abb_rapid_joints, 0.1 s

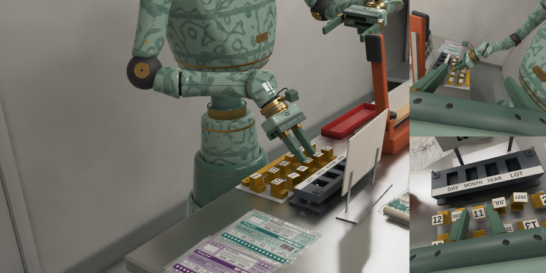R joints -5 27 -30 106 7 -65 -114, 401 -231 52, 65 -5 -76, -7 -100 1, 34. L joints 22 29 -27 100 134 -92 140, 370 62 287, -20 -95 -25, -98 19 7, 110. Torso joints 471. Base. Camera 973 -1316 617, -59 72 -38, 79 60 -8
T_ROB_R: MoveAbsJ [-4.8,27.0,-30.3,105.6,6.9,-64.5,-113.8], vmax, fine, tool0;
T_ROB_R: g_MoveTo 34.0;
T_ROB_L: MoveAbsJ [22.3,29.3,-27.0,100.0,134.5,-92.4,139.8], vmax, fine, tool0;
T_ROB_L: g_MoveTo 110.0;
Set_torso [470.8];
Set_base [0.0,0.0,0.0];

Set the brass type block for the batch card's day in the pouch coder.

T_ROB_R: MoveAbsJ [-4.3,26.8,-31.2,102.9,5.6,-61.9,-113.8], vmax, fine, tool0;
